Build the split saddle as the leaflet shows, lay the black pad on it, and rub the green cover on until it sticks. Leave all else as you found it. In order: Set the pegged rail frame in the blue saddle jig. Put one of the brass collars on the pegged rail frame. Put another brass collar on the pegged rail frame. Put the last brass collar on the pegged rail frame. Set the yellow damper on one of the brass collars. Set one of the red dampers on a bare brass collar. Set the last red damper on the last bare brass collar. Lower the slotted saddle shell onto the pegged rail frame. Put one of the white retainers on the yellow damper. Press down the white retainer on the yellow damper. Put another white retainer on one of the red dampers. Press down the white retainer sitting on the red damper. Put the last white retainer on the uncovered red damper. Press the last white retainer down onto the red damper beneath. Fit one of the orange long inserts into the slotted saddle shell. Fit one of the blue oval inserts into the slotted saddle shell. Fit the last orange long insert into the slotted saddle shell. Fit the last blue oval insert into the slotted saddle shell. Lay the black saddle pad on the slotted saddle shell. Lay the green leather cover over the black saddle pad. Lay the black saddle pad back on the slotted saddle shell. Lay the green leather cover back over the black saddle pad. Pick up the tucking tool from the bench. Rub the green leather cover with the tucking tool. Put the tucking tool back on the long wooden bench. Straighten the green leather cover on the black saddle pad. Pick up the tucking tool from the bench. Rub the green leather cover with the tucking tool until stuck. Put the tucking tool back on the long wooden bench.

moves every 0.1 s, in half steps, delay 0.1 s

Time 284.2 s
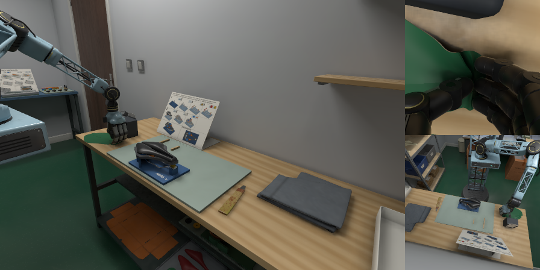C521 R377623540501600500584499446000t500489672i530510676m500512676r470510676e306486478

hold
Rm500494499r500499500
R498508499t500506498
Ri500499500
R498506499r500499500
hold
R498504499i500499500r500499500
Rm500493499
R498502499t500506497r500499500
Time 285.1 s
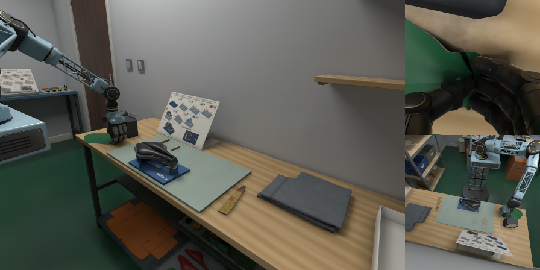C521 R377623540501600500584499446000t500490673i530507675m500513677r470507676e306486478

R498500499i500499500
R498496499t500507497m500493498r500499500
R498490499
R500478500t500506498i500499500
R500468500m500492498r500499500
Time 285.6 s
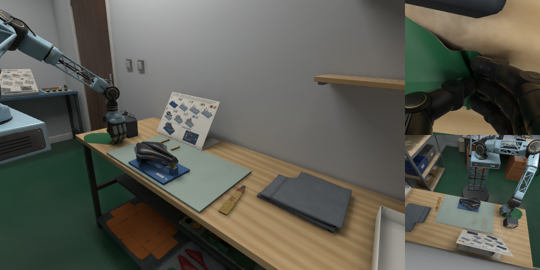C521 R377621540501600500584499446000t500492672i530507675m500513678r470507676e306484477

R500460500i500499500m500491497e493476489
R501454498t500506498i500499500r500499500e491476487
R500448500r500499500e494472487
R502450501i500499500r500499500e496474488
